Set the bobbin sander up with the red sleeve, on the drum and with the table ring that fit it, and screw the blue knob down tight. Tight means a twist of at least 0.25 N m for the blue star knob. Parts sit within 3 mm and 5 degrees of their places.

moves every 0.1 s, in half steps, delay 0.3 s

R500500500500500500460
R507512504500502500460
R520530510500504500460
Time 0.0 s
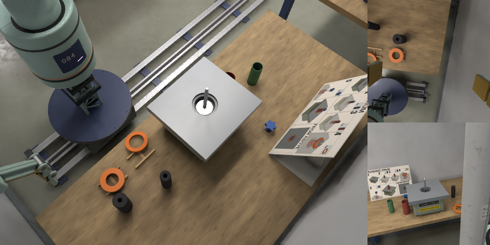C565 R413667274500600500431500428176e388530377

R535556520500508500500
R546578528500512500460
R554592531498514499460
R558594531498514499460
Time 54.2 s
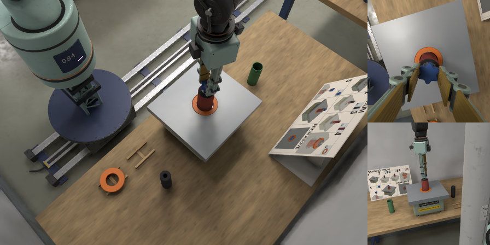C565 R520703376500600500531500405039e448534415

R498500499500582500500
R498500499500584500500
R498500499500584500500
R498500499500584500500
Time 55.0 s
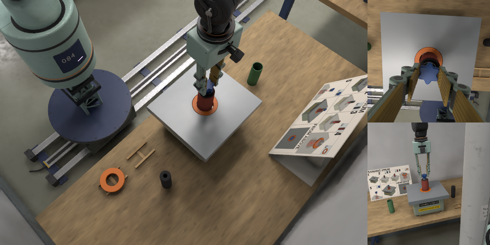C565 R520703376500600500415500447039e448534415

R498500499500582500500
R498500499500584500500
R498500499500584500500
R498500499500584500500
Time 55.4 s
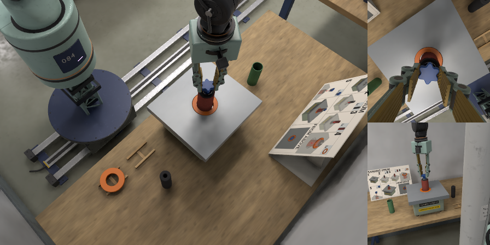C565 R520703376500600500400500498039e448534415

R498500499500584500500
R498500499500584500500
R498500499500584500500
R498500499500582500500
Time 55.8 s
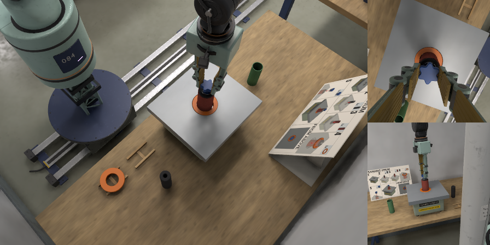C565 R520703376500600500422500563039e448534415

R498500499500582500500
R498500499500584500500
R498500499500576500500
R498500499500560500500
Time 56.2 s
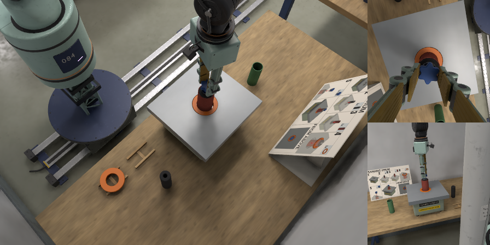C565 R520703376500600500466500594039e448534415

R498500499500540500516
R498500499500518500500
hold
R500500500
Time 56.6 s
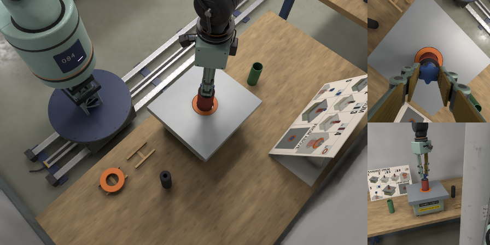C565 R520703376500600500523500597039e448534415

hold
hold
R500500500500490500500
R500500500500472500500
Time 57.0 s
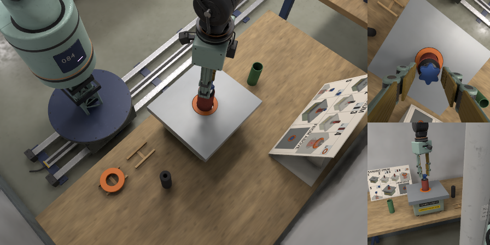C565 R520703376500600500528500596056e448534415

R500500500500450500500
R500500500500432500500
R500500500500422500500
R500500500500418500500
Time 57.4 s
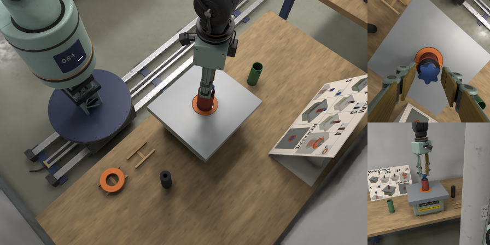C565 R520703376500600500518500598056e448534415

R500500500500418500500
R500500500500418500500
R500500500500420500500
R500500500500420500500
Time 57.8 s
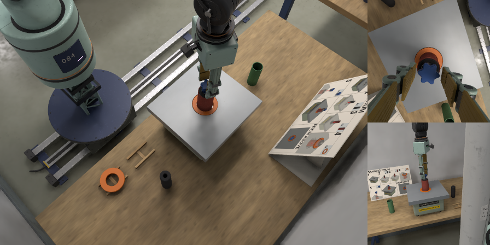C565 R520703376500600500457500590056e448534415

R500500500500420500500
R500500500500418500500
R500500500500418500500
R500500500500420500500
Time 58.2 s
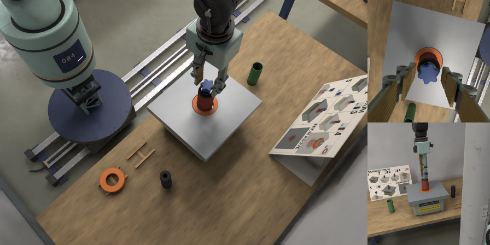C565 R520703376500600500417500556056e448534415

R500500500500420500500
R500500500500418500500
R500500500500420500500
R500500500500420500500
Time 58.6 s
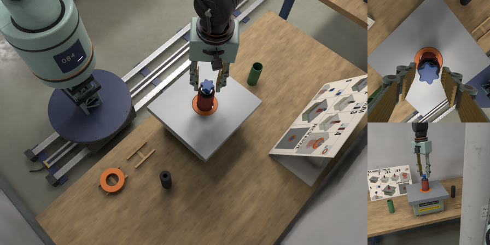C565 R520703376500600500400500499056e448534415

R500500500500420500500
R500500500500418500500
R500500500500420500500
R500500500500420500500
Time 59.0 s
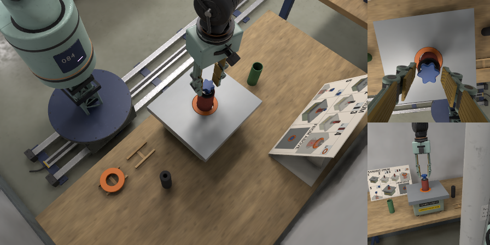C565 R520703376500600500423500436056e448534415

R500500500500418500500
R500500500500418500500
R500500500500420500500
R500500500498420499500
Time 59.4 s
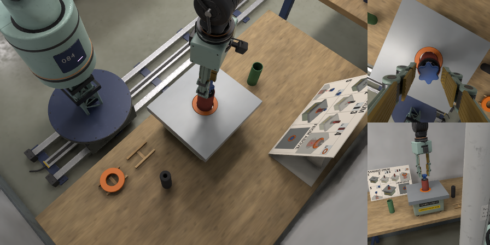C565 R520703376500600500473500404056e448534415

R500500500498420499500
R500500500500420500500
R500500500500418500500
R500500500500418500500
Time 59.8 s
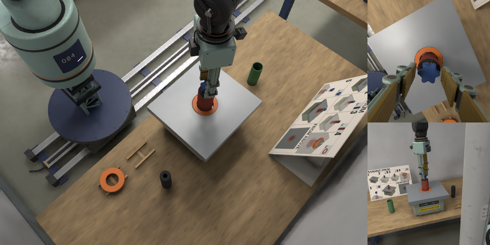C565 R520704376500600500526500403056e448534415

R500500500500420500500
R501500498500420500500
R500500500500420500500
R500500500500418500500
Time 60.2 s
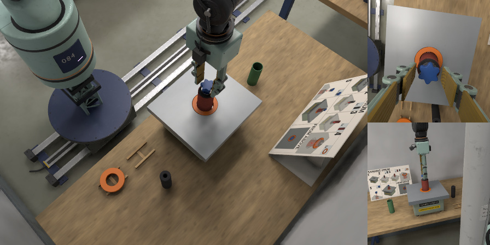C565 R520703376500600500581500442056e448534415

R500500500500424500500
R500500500500438500500
R500498500500456500475
R500500500500478500500
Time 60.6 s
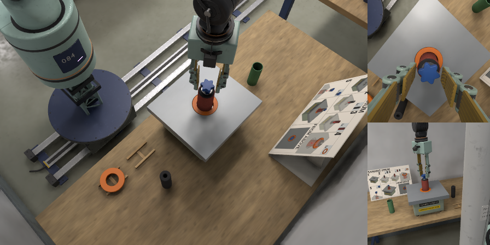C565 R520703376500600500600500491056e448534415

hold
hold
hold
hold
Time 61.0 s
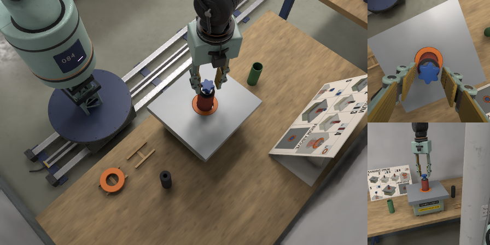C565 R520703376500600500597500525055e448534415

hold
hold
R498500499500520500500
R498500499500542500500
R498500499499562502500
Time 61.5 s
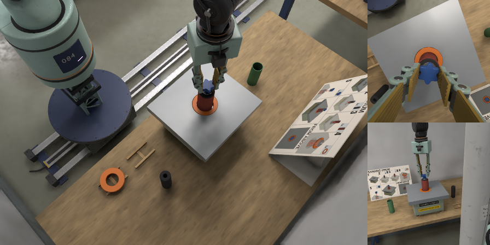C565 R520703376500600500597500525039e448534415

R498500499500576500500
R498500499500584500500
R498500499499584502500
R498500499500584500500
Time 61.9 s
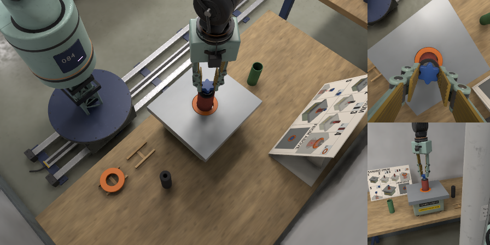C565 R520703376500600500600500491039e448534415

R498500499500584500500
R498500499500584500500
R498500499500584500500
R498500499500584500500
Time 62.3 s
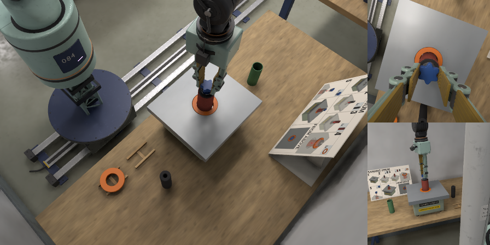C565 R520703376500600500575500434039e448534415

R498500499500584500500
R498500499500584500500
R498500499500584500500
R498500499500584500500
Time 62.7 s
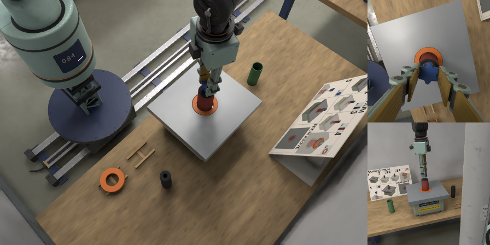C565 R520703376500600500523500403039e448534415

R498502499500584500500
R498502499500584500500
R498502499500584500500
R498502499500584500500
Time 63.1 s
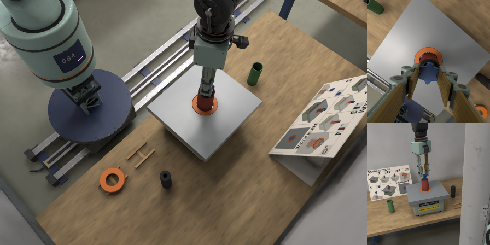C565 R520704376500600500462500407039e448534415

R498502499501584498500
R498502499501584498500
R498502499501584498500
R498502499501584498500
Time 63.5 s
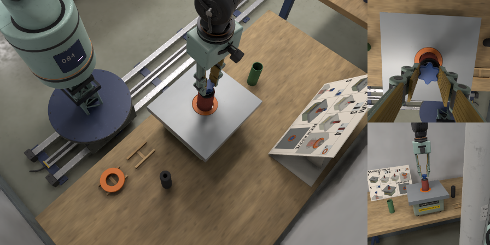C565 R520704376500600500415500447039e448534415

R498502499501584498500
R500502500501584498500
R500502500501584498500
R500502500501584498500
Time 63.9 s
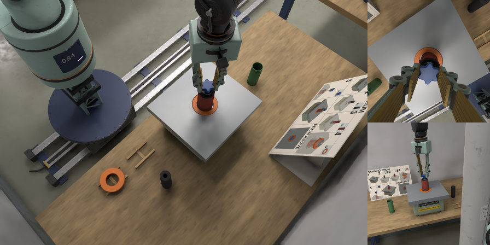C565 R520704376499600500400499498039e448534415

R498502499499584497500
R498502499498584499500
R500502500498584499500
R500502500498584499500
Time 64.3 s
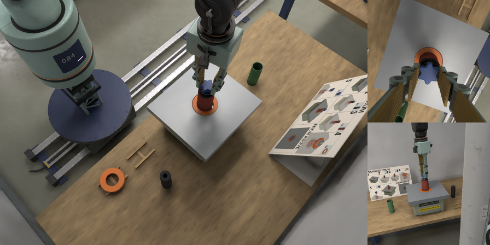C565 R520704376499600500418499557039e448534415

R500502500498584499500
R498502499498584499500
R498502499498576499500
R500502500498562499500
